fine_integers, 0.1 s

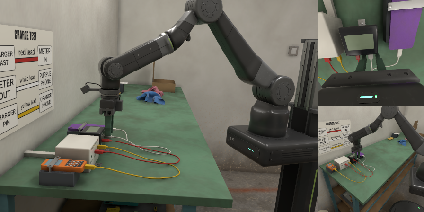R 695 -60 66, 0 0 -100, -33 -95 0, 27. Base. Camera 849 893 368, -32 -92 -21, -95 32 6
69543,-5984,6566,-30960,5176,14,2695,0,0,0

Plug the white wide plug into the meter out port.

67945,-5393,10379,-30973,5196,37,3695,17,-1,0
